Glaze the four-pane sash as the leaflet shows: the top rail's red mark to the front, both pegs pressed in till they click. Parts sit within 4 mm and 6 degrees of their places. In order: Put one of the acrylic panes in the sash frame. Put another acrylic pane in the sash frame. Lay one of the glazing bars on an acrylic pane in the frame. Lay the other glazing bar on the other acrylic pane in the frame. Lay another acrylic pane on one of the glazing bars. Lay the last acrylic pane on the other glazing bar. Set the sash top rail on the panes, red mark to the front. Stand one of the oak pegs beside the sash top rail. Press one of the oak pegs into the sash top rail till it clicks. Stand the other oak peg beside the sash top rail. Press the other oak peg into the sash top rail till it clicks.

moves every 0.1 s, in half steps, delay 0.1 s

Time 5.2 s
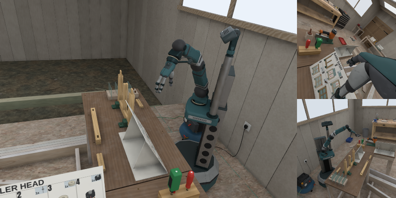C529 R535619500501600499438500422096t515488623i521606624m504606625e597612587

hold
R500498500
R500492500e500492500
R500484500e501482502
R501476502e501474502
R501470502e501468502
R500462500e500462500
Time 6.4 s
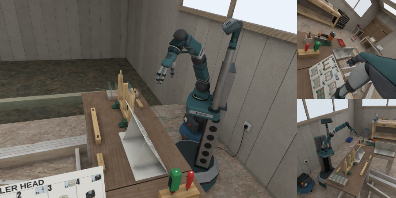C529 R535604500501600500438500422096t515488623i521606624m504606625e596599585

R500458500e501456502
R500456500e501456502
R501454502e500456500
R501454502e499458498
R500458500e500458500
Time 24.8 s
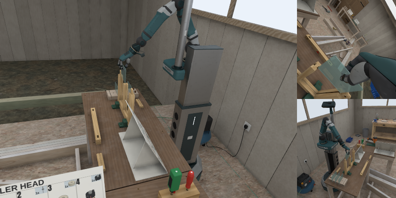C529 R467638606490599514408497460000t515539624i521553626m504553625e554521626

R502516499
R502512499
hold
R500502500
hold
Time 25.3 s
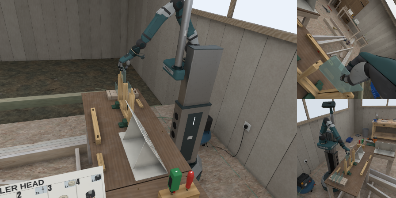C529 R467642606490599514408497460000t515539624i521553626m504553625e551522625

hold
R499522503
R498548505
R498572505500500500500
R499584503
R502592499
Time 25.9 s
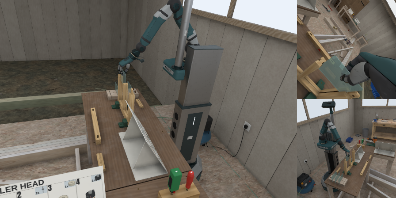C529 R466651607491599514408497461000t515539624i521553626m504553625e545526624

R502592499
R500592500
R501592502
R501592502
R500588500
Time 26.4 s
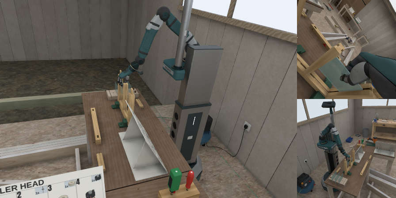C529 R466675607491599514408497461000t515539624i521553626m504553625e529541621

R502572499
R503556501
R500536500
R501526502
R500518500
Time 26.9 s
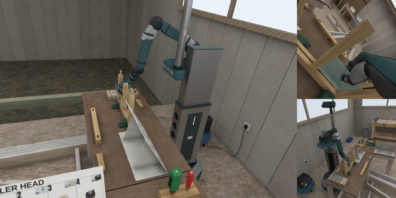C529 R466692607491599514408497461000t515539624i521553626m504553626e520555619

R500514500
hold
hold
hold
Rt501504499i500498499m500498499
R500492500t500499500i500499500m500499500
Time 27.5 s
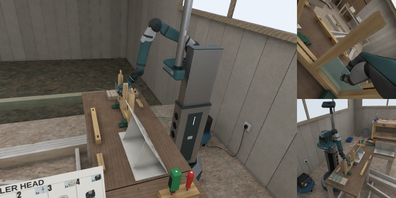C529 R466695607490599514408497461000t515539624i521553626m504553625e518558619

R501472502t500498500i500502500m500502500
R503446501t500496500i500504500m500505500
R503412501t500490500i500512500m500512500
R500384500t500488500i500513500m500513500
R498368501t500492500
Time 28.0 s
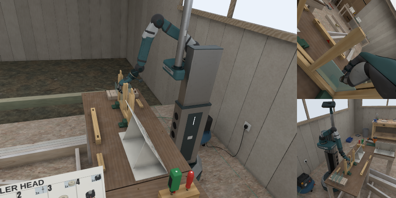C529 R466687607490599514408496461005t515536625i521556626m504556625e523549620

R500366500
R500364500i500501500
R502368504498502501500
R509392516490510519500
R515422528480518538500
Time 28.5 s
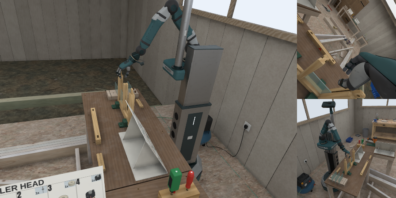C529 R466654607490599514408496461027t515526625i521568626m504568626e545526624

R516458530478520542500
R513482527481516536500
R507498517489508522500
R502502508496504509500
hold
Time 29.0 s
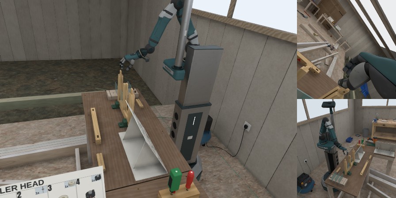C529 R469639612463593502410464476027t515526625i521567626m504568626e552521628

hold
hold
R500500500
B503500500
B513500500
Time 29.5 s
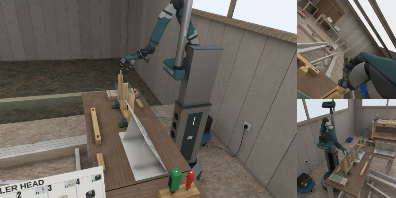C529 R469639612462592502410463477027t515526625i521567626m504568626e552521628

B527500500
B540500500
B551500500
B559500500
B564500500
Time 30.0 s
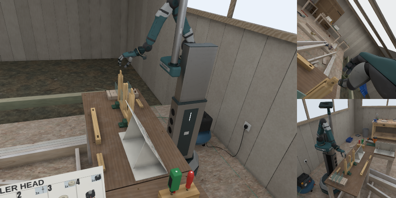C529 R462639629462592502410463477027t515526625i521567626m504568626e547521642

B565500500
B562500500
B556500500
B546500500
B534500500
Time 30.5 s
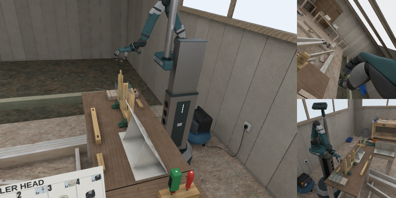C529 R452639657462592502410463477027t515526625i521567626m504568626e535521671

B519500500
hold
hold
hold
hold
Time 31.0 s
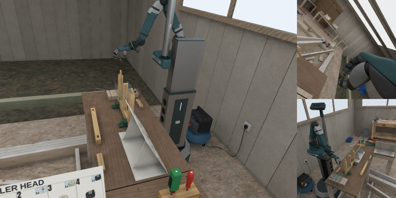C529 R449639664462592502410463477027t515526625i521567626m504568626e532521680

hold
hold
hold
R497522499502498495500
R496550500505498488500
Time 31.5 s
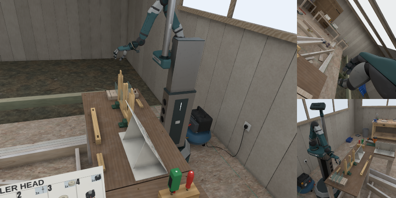C529 R449639665462592502410463477027t515526625i521567626m504568626e532521680

R492582498508496482500
R489602497510494476500
R489616497512492473500
R489618497512492473500
R492610498510492476500
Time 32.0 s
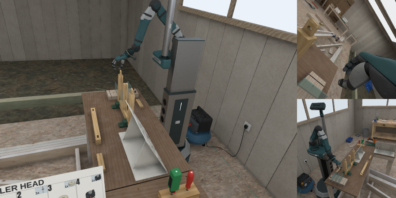C529 R447661665478597508406481471027t515526625i521567626m504568626e517532678

R492598498507494480500
R495588498506496485500
R497580499504496491500
R499564498502498495500
R499548498501498497500
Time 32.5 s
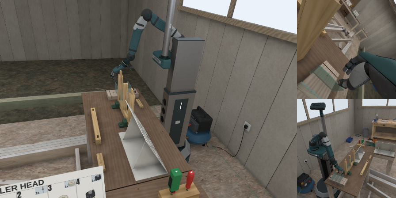C529 R446688664494599514406499465027t515526625i521567626m504568626e502550675

R500532500
R500520500
R500508500
hold
hold
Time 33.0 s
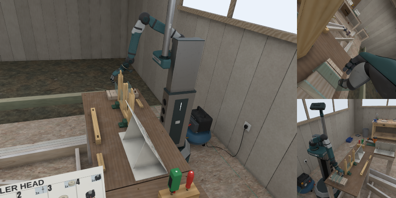C529 R446694664495599514406500465027t515526625i521567626m504568626e499557674

R504516498t500506500i500494500m500494500
R504532498
R504540498t500506500i500493500m500494500
R502538499t500506500i500493500m500494500
R502534499t500505500i500493500m500494500
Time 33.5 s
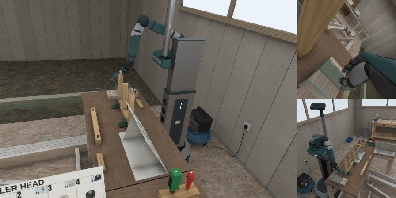C529 R446699664495599514406500465016t515531625i521562626m504562626e497561674

R502530499t500505500i500493500m500494500
R502524499t500506499i500493499m500494499
R500516500t500506499m500494499
Rt500502500m500498500
Rt500504499i500496499
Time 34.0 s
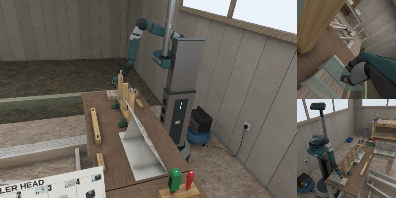C529 R446707664495599514406500465000t515538625i521553626m504553625e494568673

Rt501507497i499495498m500500499
hold
Rt501508498i499494498m500497499
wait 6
R500498500
R500476500
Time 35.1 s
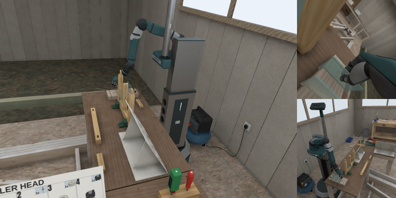C529 R446707664495599514406500465000t515538625i521552626m504553625e494568673

R500448500
R500416500
R501396502
R500386500
R500384500
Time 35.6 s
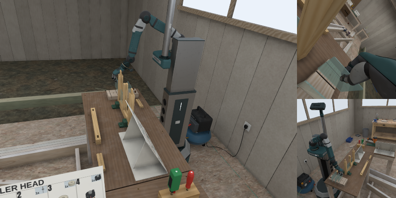C529 R447688664494599514406500465000t515538625i521552626m504553625e500554674

R498384501
R498384501
R497384499
R497384499
R496382500
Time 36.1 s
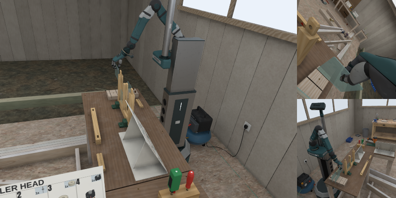C529 R446659664494599514406500465000t515538625i521552626m504553625e517532677

R496380500
R496388500
R497402499
R497426499
R497446499
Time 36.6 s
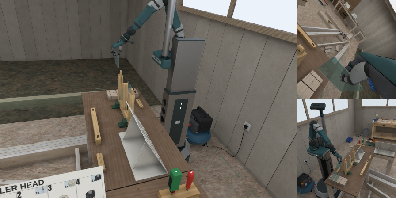C529 R445631663494599514406500465000t515538625i521552626m504553625e536519680

R497466499
R500478500
R500490500
hold
hold
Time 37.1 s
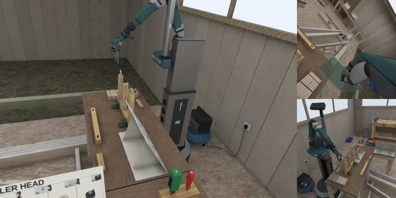C529 R445624663495599514406500465000t515538625i521552626m504553625e542517681

hold
B498500500
B491500500
B481500500
R503498496 B470500500
B460500500
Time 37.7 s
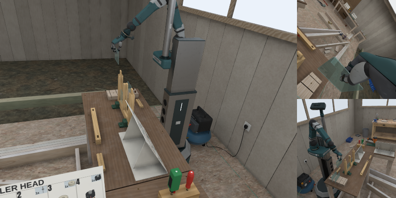C529 R446624661495599514406500465000t515538625i521552626m504553625e543517678

B451500500
B443500500
B437500501
B433500501
B429500501
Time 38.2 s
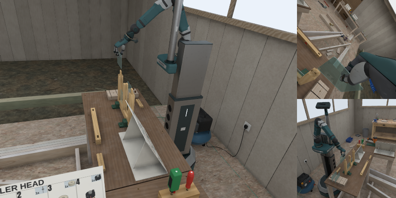C529 R455624636495599514406500465000t515538625i521552626m504553625e552517654

B428500500
B428500500
B430500500
B434500500
B439500500
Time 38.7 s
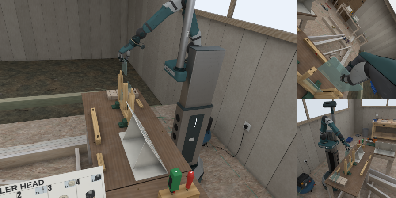C529 R467624605495599514407500464000t515538625i521552626m504553625e565517619

B445500501
B453500501
B462500500
B472500500
B483500500
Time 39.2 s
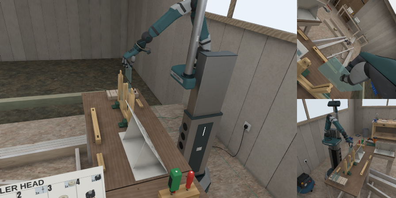C529 R477624577495599514407500464000t515538625i521552626m504553625e575517594

hold
hold
hold
hold
hold
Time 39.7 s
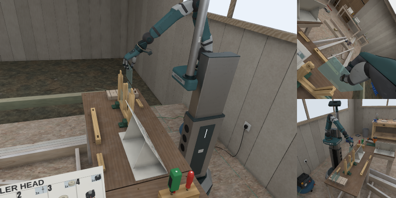C529 R479624573495599514407500464000t515538625i521552626m504553625e576517590

hold
hold
R502518495497500504500
R502536487496502505500
R501546490
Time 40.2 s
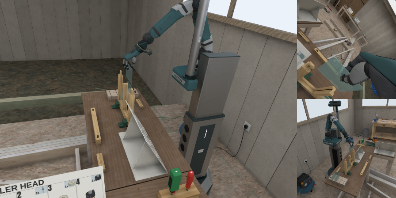C529 R479625572494599514407499464000t515538625i521552626m504553625e576517590

R500544496
R501532497
R502520499i500495498m501497498
R502510499
hold
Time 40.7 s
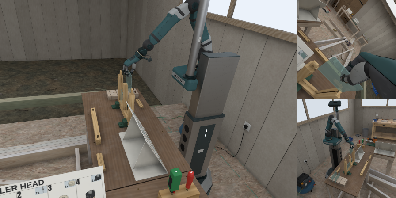C529 R479634570493599512406498465000t515538625i521552626m504553625e570520589

hold
hold
R502502499
R502508499
R502514499
R502516499
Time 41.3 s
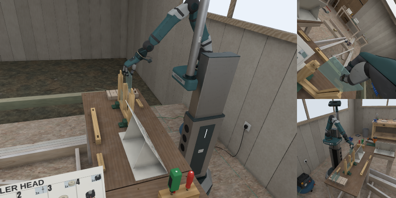C529 R480636570493599512406497465000t515538625i521552626m504552625e569520589

R502518499
R500518500
R500518500
R500514500
R500508500
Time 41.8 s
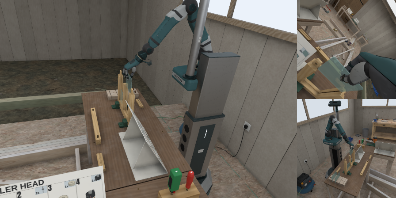C529 R480640570493599512406498465000t515538625i521552626m504552625e566522588

hold
R500500500
hold
R500504500
R500522500
R501546502
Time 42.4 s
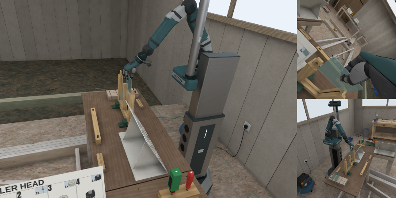C529 R480642570493599512406497465000t515538625i521552626m504552625e565523588

R501570502
R500586500
R500592500t501509497i500495499
R500592500
R503592501
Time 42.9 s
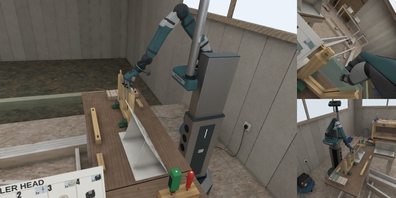C529 R479660570493599512406498465000t515538625i521552626m504553625e552532585

R502592499
R500592500
R500588500
R501574502
R501556502
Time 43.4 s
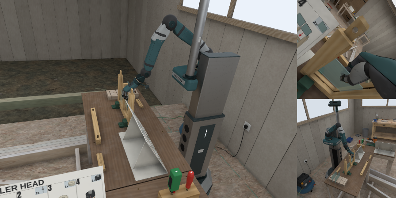C529 R479684570493599512406498465000t516538625i522552626m504553625e538549583

R502538499
R502526499
R500518500
R501514502
hold
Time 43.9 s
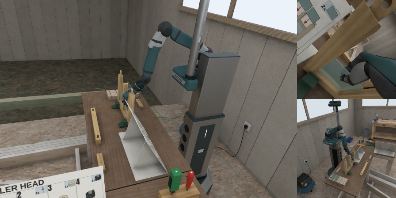C529 R480694570493599512406498465000t516538625i522552626m504553625e533557582

hold
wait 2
R500500500t501504498i499498499m500499499
R500494500t500501500i500501500m500499500
R500476500t500498500i500502500m500502500
R500450500t500497500i501506501m500505500
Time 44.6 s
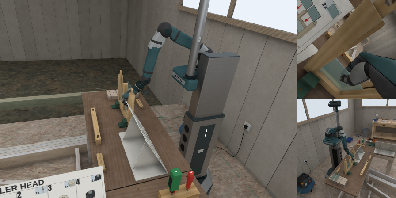C529 R480694570493599512406498465000t515537625i521551626m504553625e533558582

R500416500t500491499i501514500m500511500
R502390499t500477499i500528498m500519500
R502374499t500482499i499523498m500515500
R500370500t500489500i499514499m500513501
R500368500t500498500m500506500
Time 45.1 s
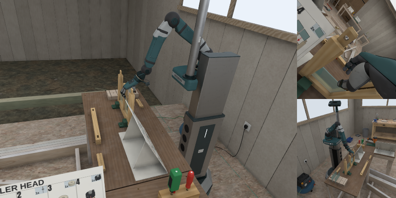C529 R480672570492599512406497465038t515519624i522574625m504570625e544540584

R499372507m500504500
R498390533497510504500t500501500i500499500
R495414565495520507500
R491446599492530511500
R490474622490536515500
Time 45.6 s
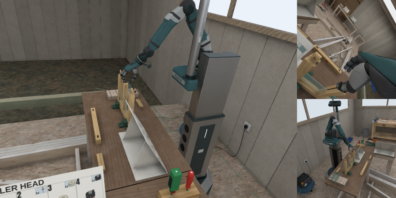C529 R479643576490599511404494471045t515517624i521577625m504577625e564523590

R488488632491540516500
R489490637492540518500
R489490638493538520500
R489490638493538520500
R489490638494536522500
